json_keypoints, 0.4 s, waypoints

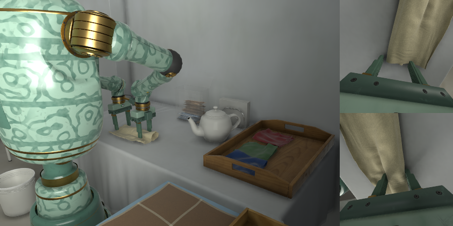R 421 23 15, 0 0 -100, 100 0 0, 47. L 424 194 16, 0 -8 -100, -100 0 0, 66. Base. Camera -332 -884 495, 68 66 -31, 69 -72 -5
{"right": {"points": [421.4, 22.2, 135.4, 387.9, 22.5, 15.5, 454.8, 22.8, 15.4]}, "left": {"points": [423.9, 203.1, 135.9, 381.3, 193.9, 16.1, 467.6, 194.2, 16.5]}, "base": [0.0, 0.0, 0.000]}

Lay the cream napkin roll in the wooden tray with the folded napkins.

{"right": {"points": [421.3, 21.0, 134.8, 389.3, 22.9, 14.9, 453.2, 23.1, 14.8]}, "left": {"points": [423.0, 203.4, 135.9, 381.2, 193.8, 15.8, 467.6, 194.2, 16.8]}, "base": [0.0, -0.6, 0.000]}
